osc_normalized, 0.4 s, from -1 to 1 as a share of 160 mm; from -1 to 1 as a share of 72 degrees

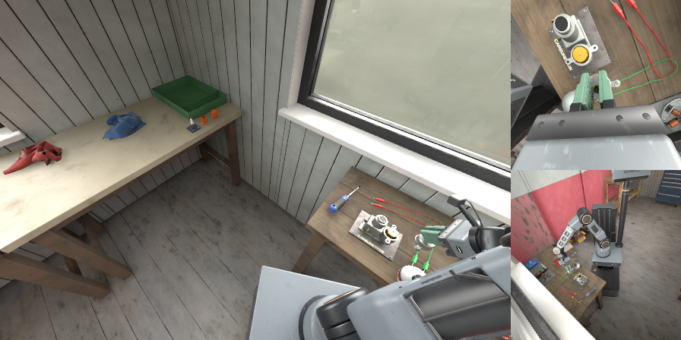R 340 -272 931, 41 34 -84, 68 -73 4, 13. Base. Head 12 49. Camera 16 183 1476, 64 14 -75, 21 -98 0

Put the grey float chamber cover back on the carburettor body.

[0.161, 0.389, -0.008, 0.020, 0.014, 0.076, 1.00, 0.000, 0.000, 0.000, 0.000, 0.000]
